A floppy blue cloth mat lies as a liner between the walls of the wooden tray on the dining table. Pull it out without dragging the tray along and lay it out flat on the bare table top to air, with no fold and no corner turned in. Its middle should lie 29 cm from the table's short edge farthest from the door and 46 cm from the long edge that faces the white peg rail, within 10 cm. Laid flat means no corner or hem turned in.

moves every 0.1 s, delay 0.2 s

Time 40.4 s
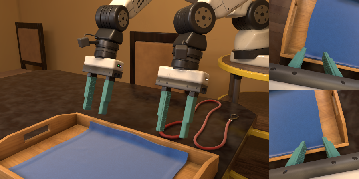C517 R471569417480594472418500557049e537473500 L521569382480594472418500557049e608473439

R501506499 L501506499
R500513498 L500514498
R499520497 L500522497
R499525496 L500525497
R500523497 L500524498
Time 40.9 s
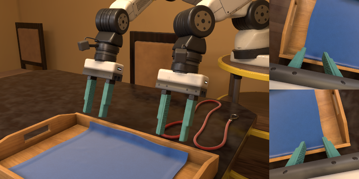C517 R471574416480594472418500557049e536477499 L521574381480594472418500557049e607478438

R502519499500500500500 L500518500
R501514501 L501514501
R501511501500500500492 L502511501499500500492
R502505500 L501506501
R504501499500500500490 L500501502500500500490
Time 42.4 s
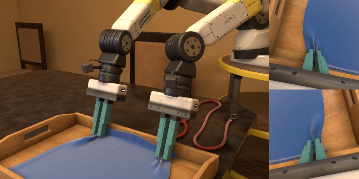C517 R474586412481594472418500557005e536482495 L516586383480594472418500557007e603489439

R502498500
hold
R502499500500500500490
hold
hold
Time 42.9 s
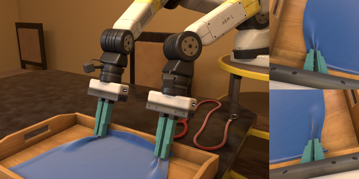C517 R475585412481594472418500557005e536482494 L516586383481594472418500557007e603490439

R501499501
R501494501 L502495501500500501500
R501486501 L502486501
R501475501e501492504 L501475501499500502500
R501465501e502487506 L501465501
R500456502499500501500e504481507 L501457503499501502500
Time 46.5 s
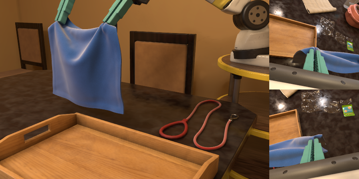C517 R440509459468587464420495559004e540457526 L481509431444574463428479567006e607453472

hold
hold
hold
hold
hold
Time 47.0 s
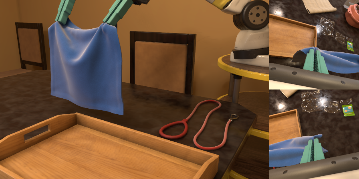C517 R440509459468587464420495559004e540457526 L481509431444574463428479567006e607454472

R503508502501500499500 L504508502502500499500
R505519505503499497500 L505520505504500498500
R507531508505499495500 L507532508505499495500
R510538513506500494500 L510538513506499493500
R515540520507500494500 L515540520507500492500
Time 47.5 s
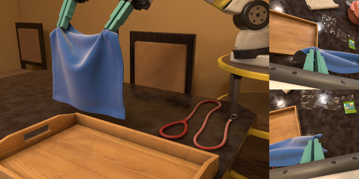C517 R442518461472590467419496558004e539459526 L483518433447578466427479565006e606456471

R520538526507500495500 L520538525507500492500
R523536530506500495500 L523536530507499491500
R523535532505499495500 L524535533507499490500
R524535533506499495500e500502519 L524536533507499490500
R524535533506500495500 L524536532507499490500
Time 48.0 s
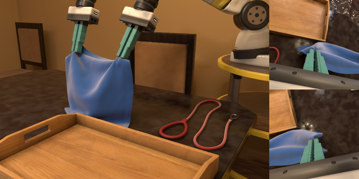C517 R451539475481596478418498558004e540458534 L492539447462589476423484562006e604458474

R524534533506500495500 L524535533507500490500
R524534533506500495500 L524534533507500490500
R524534532506500496500 L524534532506499490500
R524534533506500496500 L525536533506499490500
R524534533506500495500 L524535533507499491500
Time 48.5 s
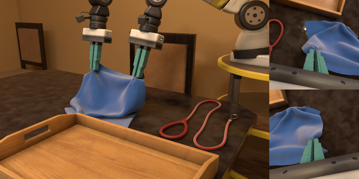C517 R465561495491599490418498557004e541458543 L506561466482598488420492559006e602462477

R523535533506500495500 L524534532507499490500
R522534531505500495500e496512511 L523534531506499490500
R521532528504500496500e495513510 L521534529506499492500
R516529522503500498500e495513506 L516530521504500495500
R512525514502500499500 L511525514502500497500
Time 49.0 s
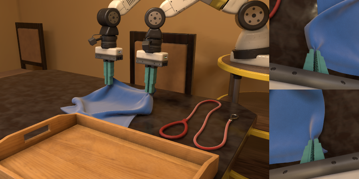C517 R476579510499600498418500557004e541461548 L517579482497600498418499557006e598470480

R507520508 L507520509
R505516506500500500511 L505515506500500500510
R503508503 L504508502
R501502503501500500528 L505504501500500500527
R498502504 L505502499
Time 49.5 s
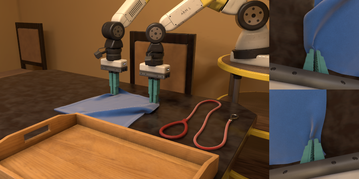C517 R479588514499600499418500557007e539465550 L520588486499600500418500557016e596474482

R497501504500500500524 L507500496500500500517
R495501505 L509501494e501498491
R495501505 L509500494e501498491
R494501506 L509500494e501498494
R496501506 L509501497e501498497
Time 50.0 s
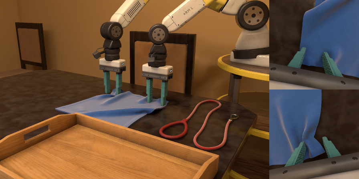C517 R476589517500600500418500557051e538467551 L523589484500600500418500557050e597472479

R501500510 L510500503e501496501
R507500515 L512500510e502494506
R511501519 L515501516
R512501520 L516500518
R512500519 L515500516
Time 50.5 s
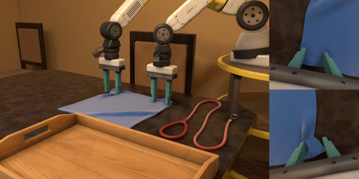C517 R477589523500600499418500557050e540466554 L528589487499600500418500557050e599467481

R510501516 L512501513
R506501509 L508500508
hold
hold
hold
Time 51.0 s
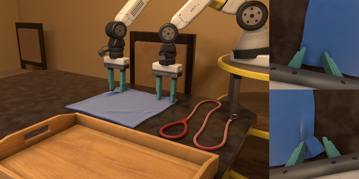C517 R481589528500600499418500557051e542463558 L532589493499600500418500557050e600464484

R502492502 L502492500
R502481503501500500514 L502481501501500500515
R503468503e510485504 L503468503
R505459504500500500535 L505459505500500500535
R506453507 L506453507
R506452508500499500540 L506452507500500499540
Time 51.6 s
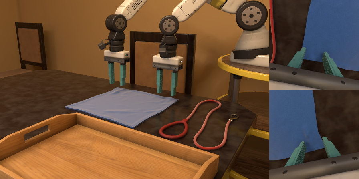C517 R482577530500600500418500558057e547456559 L533577494499600500418499557062e605456484

R506454507500499500524 L506455507500500499519
R506459506500500499512 L506459507500500500508
R505468506 L505468506
R503479504 L504479504
R502489502 L502490502
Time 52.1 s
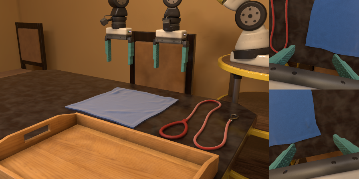C517 R484554534500600500418500557110e557443560 L536554497499600500418499557110e613444485

hold
hold
hold
hold
hold
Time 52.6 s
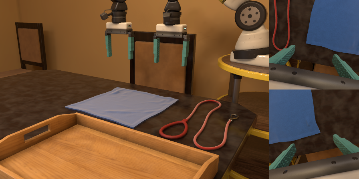C517 R484552534500600500418500557110e558442559 L536552498500600500418500557110e614443485

hold
L501499500
hold
hold
hold
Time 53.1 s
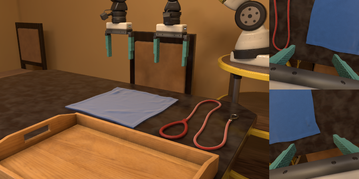C517 R484552534500600500418500557110e558442559 L536552498500600500418500557110e614443485

done
